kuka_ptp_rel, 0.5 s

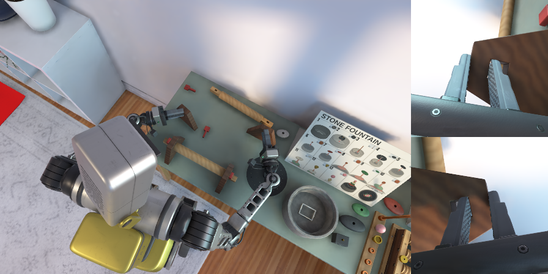R joints 0 20 21 89 -78 45 -171, 528 -346 104, 91 42 0, 1 -1 100, 23. L joints 8 23 -26 98 -74 30 -171, 483 35 105, 56 -83 0, 0 0 -100, 23. Torso joints 378. Base. Camera 47 -218 1141, 33 10 -94, 36 -93 3

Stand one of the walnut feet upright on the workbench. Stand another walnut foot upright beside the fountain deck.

R: PTP_REL {A1 0.05, A2 0.04, A3 -0.05, A4 -0.18, A5 -0.05, A6 0.01, A7 -0.02}
R: GRIP(34.0)
L: PTP_REL {A1 -0.05, A2 -0.30, A3 0.19, A4 -0.42, A5 0.47, A6 0.28, A7 -0.33}
L: GRIP(34.0)
